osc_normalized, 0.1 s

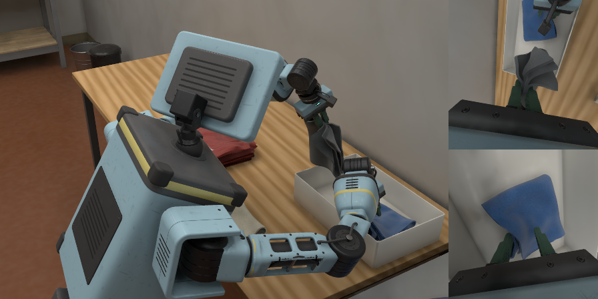R 674 -58 60, 36 4 -93, 92 11 37, 45. L 614 142 287, 43 1 -90, -90 -2 -43, 10. Base. Camera -221 -1114 1085, 32 80 -51, 92 -38 -2

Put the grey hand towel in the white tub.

[-0.010, 0.002, 0.028, -0.002, 0.017, -0.007, 0.19, 0.000, 0.000, 0.000, 0.000, 0.000, 0.000, 0.99, 0.000, 0.000, 0.000]
